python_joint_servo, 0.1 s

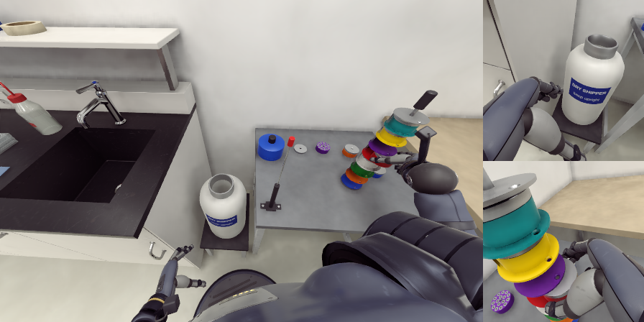R joints -39 29 61 132 20 -72 100, 292 -630 643, 73 -16 -67, -22 -98 0, 69, tips 15 4 124, 24 88 126, 6 88 125, -10 42 57, -21 41 52. L joints -44 26 -21 134 -2 -33 59, 262 80 432, 11 -63 -77, -98 -18 0, 96, tips 15 12 123, 21 -106 124, 4 -106 125, -13 -107 122, -28 -104 102. Torso joints 649. Base. Head -21 49. Camera 123 -28 1057, 61 -24 -75, -36 -93 0
right.servo_j([-0.685, 0.505, 1.066, 2.301, 0.349, -1.252, 1.739])
right.gripper.move(0.069)
right.move_thumb(0.015, 0.004, 0.124)
right.move_index(0.024, 0.088, 0.126)
right.move_middle(0.006, 0.088, 0.125)
right.move_ring(-0.010, 0.042, 0.057)
right.move_little(-0.021, 0.041, 0.052)
left.servo_j([-0.764, 0.445, -0.374, 2.345, -0.027, -0.576, 1.027])
left.gripper.move(0.096)
left.move_thumb(0.015, 0.012, 0.123)
left.move_index(0.021, -0.106, 0.124)
left.move_middle(0.004, -0.106, 0.125)
left.move_ring(-0.013, -0.107, 0.122)
left.move_little(-0.028, -0.104, 0.102)
torso.move(0.649)
base.move(0.000, 0.000, 0.000)
head.move(-0.368, 0.853)

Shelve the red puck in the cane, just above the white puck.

right.servo_j([-0.685, 0.503, 1.067, 2.302, 0.350, -1.252, 1.738])
right.gripper.move(0.070)
right.move_middle(0.006, 0.089, 0.125)
right.move_ring(-0.010, 0.041, 0.063)
right.move_little(-0.022, 0.040, 0.056)
